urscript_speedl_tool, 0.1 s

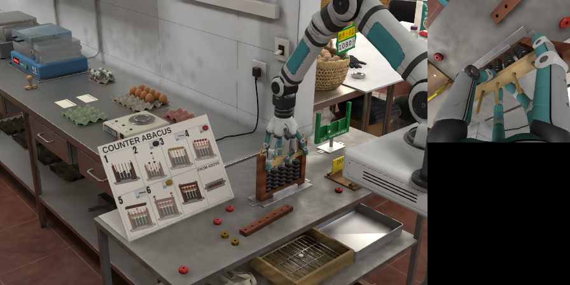R 225 848 1760, 0 100 0, -64 0 77, 25, tips 0 -22 146, 89 -29 145, 12 16 145, -12 15 146, -90 -29 145. Base. Camera 987, 0 41 91, 100 0 0

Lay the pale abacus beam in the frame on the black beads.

speedl(in_tool([-0.003, -0.002, 0.003, 0.00, 0.00, 0.00]), a=5)
rq_move(208)
set_thumb([0.000, -0.021, 0.010])
set_index([0.000, 0.000, 0.000])
set_middle([0.031, 0.026, 0.003])
set_ring([-0.012, 0.012, 0.002])
set_little([0.000, 0.000, 0.000])
set_base([0.000, 0.000, 0.00])
